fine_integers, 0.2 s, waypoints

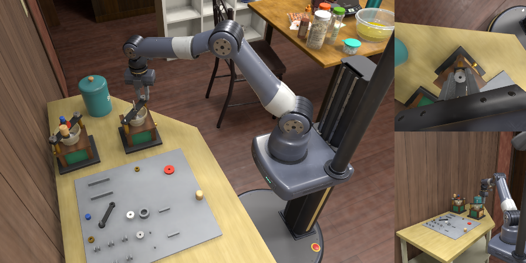R 535 -356 173, 0 -1 -100, -91 42 0, 22. Base. Camera 645 656 977, -22 -67 -71, -95 33 -1
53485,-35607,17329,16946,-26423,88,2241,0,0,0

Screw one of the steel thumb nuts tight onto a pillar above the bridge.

53553,-35641,17373,15623,-27280,184,40,-1,5,0
